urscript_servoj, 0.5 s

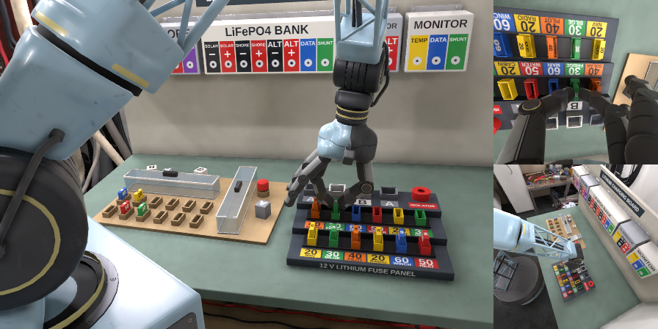R joints 22 42 30 111 -22 38 -100, 660 48 82, -7 11 -99, -51 85 13, 1, tips 0 -13 174, 30 96 176, 0 12 177, -30 100 175. Torso joints 495. Camera -12 -388 527, 63 66 -41, 70 -71 -6
servoj([0.3769, 0.7250, 0.5244, 1.9300, -0.3818, 0.6589, -1.7505])
rq_move(253)
set_thumb([0.000, -0.013, 0.174])
set_index([0.030, 0.096, 0.176])
set_middle([0.000, 0.012, 0.177])
set_ring([-0.030, 0.100, 0.175])
set_torso([0.495])

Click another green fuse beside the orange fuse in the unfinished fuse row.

servoj([0.3767, 0.7244, 0.5255, 1.9291, -0.3807, 0.6600, -1.7506])
rq_move(241)
set_thumb([0.000, -0.017, 0.174])
set_middle([0.000, 0.015, 0.176])
